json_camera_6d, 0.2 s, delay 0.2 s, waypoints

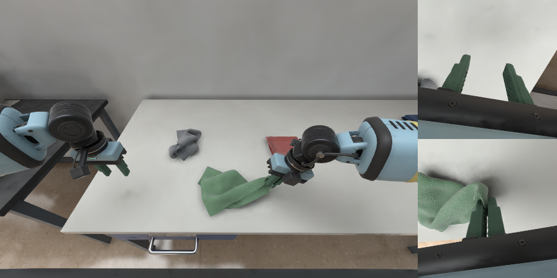R 212 152 488, -25 68 69, 95 29 6, 4. L -299 106 463, 1 70 72, -100 0 0, 51. Base. Head 0 46. Camera 1319, 0 -70 -72
{"right": {"position": [0.212, 0.152, 0.488], "rotation": [0.160, -0.677, 0.718, 0.954, 0.292, 0.062], "gripper": 0.004}, "left": {"position": [-0.299, 0.106, 0.463], "rotation": [-0.001, 0.717, -0.697, -1.000, 0.003, 0.005], "gripper": 0.051}, "base": [0.000, 0.000, 0.000], "head": [0.001, 0.798]}

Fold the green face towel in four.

{"right": {"position": [0.224, 0.162, 0.498], "rotation": [0.167, -0.672, 0.722, 0.949, 0.308, 0.067], "gripper": 0.003}, "left": {"position": [-0.299, 0.106, 0.463], "rotation": [-0.001, 0.717, -0.697, -1.000, 0.003, 0.004], "gripper": 0.051}, "base": [0.000, 0.000, 0.000], "head": [0.001, 0.799]}
